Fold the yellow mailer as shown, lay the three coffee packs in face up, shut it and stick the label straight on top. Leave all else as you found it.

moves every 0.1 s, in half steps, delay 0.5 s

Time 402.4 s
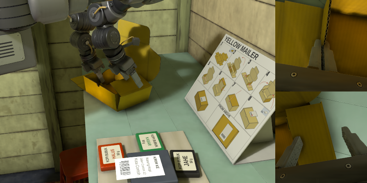C527 R494616507540587529559500419077e511522462 L459635553529593523560500420002e414533580

R525546487500500498460
R527540485500500498460
R519530494
R509522505500500500460
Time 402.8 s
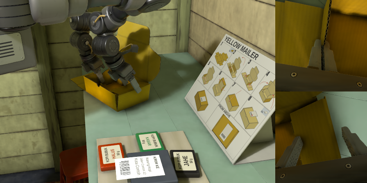C527 R494625511540587530559500419077e509528465 L459635553530593523560501420002e414533580

R503516508500500500462
R504512504
R506514499
R508518499
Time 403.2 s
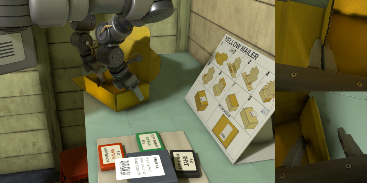C527 R498633509540587530560500420055e511535461 L459635552530593523560501420002e414533579

R508522499
R510528499496502498500
R510532499
R510534499498502498506
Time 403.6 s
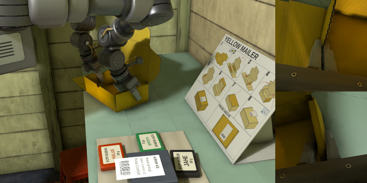C527 R498635511539587531560501420016e511537461 L459635553530593523560501420002e414533579

R512536499
R514536499
R514538501
R514536501499502494510
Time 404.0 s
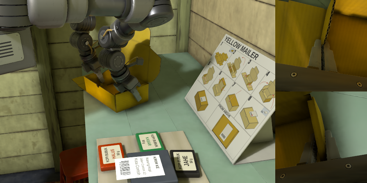C527 R498636511539587531560501420016e511538460 L459635552530592523560501420002e414533579

R512514499499502494505
R508490501
R506486501
R504492502
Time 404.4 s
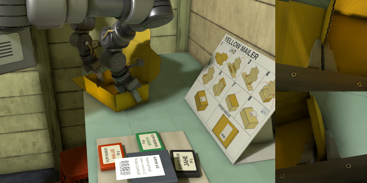C527 R498637511538588530560502420017e511539460 L459635552530592524560501420002e414534579

hold
hold
hold
hold
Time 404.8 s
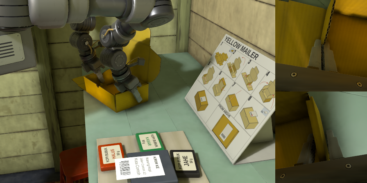C527 R499636511538588528560500420022e511538460 L459635552530593523560501420002e414533579

R500502500500500500488
hold
hold
hold
R504506500500500498500
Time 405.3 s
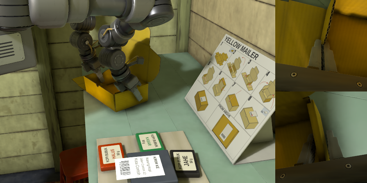C527 R499635511540587530560500420022e511538461 L459635553530593523560500420002e413533580

R507514505500498498495
R509518507
R506522503
R508526503e494508505
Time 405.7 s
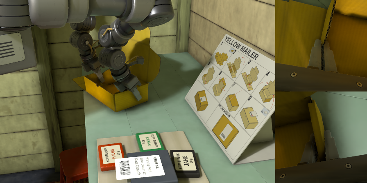C527 R499635511539587530560501420014e511538461 L459635552530593522560500420002e414533580

R508530503e494510505
R510534503e494512505
R510536503e494518503
R511540505
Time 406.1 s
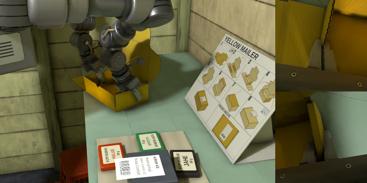C527 R499636511539587531561501421011e511538460 L459635552530593523560501420002e414533579

R513542505
R515544506502502496503
R517542506
hold
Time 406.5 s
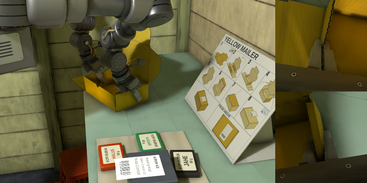C527 R499636511538587531561501421012e511538460 L458635552530592523560501420002e414533579

R519538508
R517522508507502489507
R511496507
R509482505
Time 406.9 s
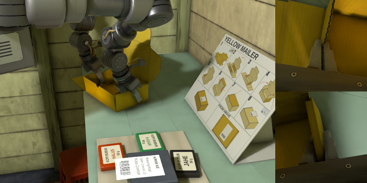C527 R499637511536588529561501421015e512538460 L458635552530592524560501420002e414533579

R505488506
hold
hold
hold
